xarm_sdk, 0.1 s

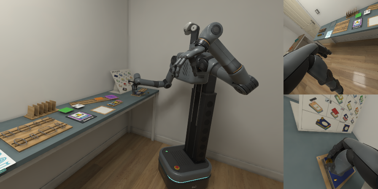R 446 -489 835, 1 1 -100, -6 -100 -1, 11, tips 16 33 123, 25 62 124, 6 60 124, -13 42 57. L 386 468 1175, 0 0 -100, -100 0 0, 96, tips 17 13 122, 29 -106 123, 6 -107 125, -18 -107 121. Base. Camera 764 1084 1257, -25 -93 -27, -97 25 3
right.set_servo_cartesian([446.0, -488.7, 834.8, -179.4, -0.4, -3.6])
right.set_gripper_position(100)
right.move_thumb(16.3, 33.4, 122.7)
right.move_index(24.9, 62.5, 124.5)
right.move_middle(5.6, 59.9, 123.7)
right.move_ring(-13.5, 41.8, 57.1)
left.set_servo_cartesian([386.0, 468.1, 1175.0, -180.0, 0.0, -90.0])
left.set_gripper_position(850)
left.move_thumb(16.9, 12.7, 121.9)
left.move_index(29.1, -106.0, 123.5)
left.move_middle(5.6, -106.9, 124.6)
left.move_ring(-18.0, -107.0, 121.0)
base.move(0.0, 0.0, 0.0)

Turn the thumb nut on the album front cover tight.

right.set_servo_cartesian([445.8, -487.6, 832.8, -179.3, 0.1, -4.3])
right.set_gripper_position(0)
right.move_thumb(22.7, 63.8, 108.5)
right.move_index(23.9, 45.1, 118.3)
right.move_middle(5.6, 46.1, 117.0)
right.move_ring(-13.5, 42.8, 56.1)
left.set_servo_cartesian([385.9, 467.6, 1175.4, -180.0, 0.0, -90.0])
base.move(0.1, 0.0, 0.0)
